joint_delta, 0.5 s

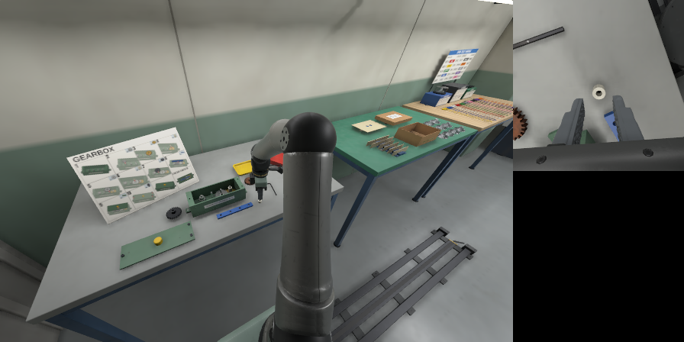R joints 32 30 17 103 -11 49 -77, 525 -163 55, 0 0 -100, -92 39 0, 32. Torso joints 487. Base. Camera 10 112 651, 70 -35 -62, -45 -90 0

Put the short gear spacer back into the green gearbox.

R496512496509495479506500 B500500500
